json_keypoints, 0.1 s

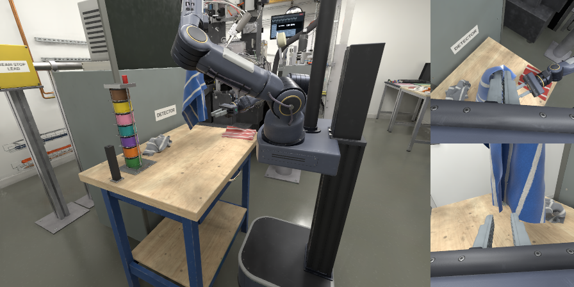R 448 -49 992, 44 89 -14, 90 -44 0, 25. L 495 36 1340, 40 -62 -67, -84 -54 0, 2. Base. Camera -31 907 1247, 42 -83 -37, -90 -44 -3
{"right": {"points": [395.8, -155.6, 1009.2, 427.8, -38.9, 992.2, 468.6, -58.9, 992.3]}, "left": {"points": [447.0, 110.5, 1420.1, 486.0, 29.6, 1339.7, 504.3, 41.5, 1339.6]}, "base": [0.0, 0.0, 0.000]}

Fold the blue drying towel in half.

{"right": {"points": [386.9, -145.5, 1009.5, 429.0, -32.5, 992.5, 464.0, -52.9, 992.6]}, "left": {"points": [447.2, 110.4, 1420.1, 486.8, 29.9, 1339.7, 503.7, 40.8, 1339.6]}, "base": [-0.1, 0.0, 0.000]}
